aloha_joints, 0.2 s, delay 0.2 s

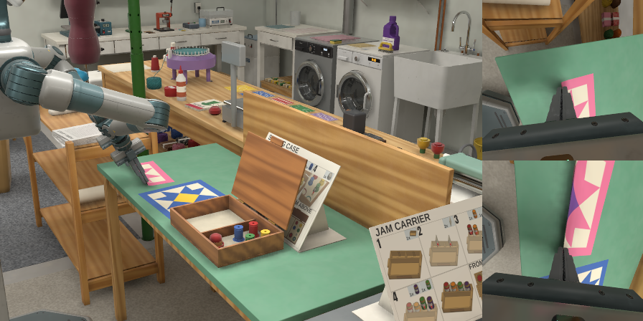R joints 70 1 -111 96 -137 81 23, 539 92 23, 42 -3 -91, 91 -6 42, 2. L joints 78 56 -122 115 31 -50 -5, 554 326 21, 42 -2 -91, 91 -6 42, 2. Torso joints 813. Base. Camera -255 -2060 913, 47 81 -34, 87 -50 0
[1.357, 0.970, -2.138, 2.013, 0.541, -0.878, -0.081, 0.01, 1.225, 0.017, -1.941, 1.683, -2.396, 1.412, 0.394, 0.01, 0.813, 0.000, 0.000, 0.000]

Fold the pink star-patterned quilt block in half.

[1.359, 0.972, -2.138, 2.013, 0.544, -0.876, -0.083, 0.11, 1.223, 0.024, -1.942, 1.692, -2.405, 1.409, 0.400, 0.11, 0.813, 0.000, 0.000, 0.000]
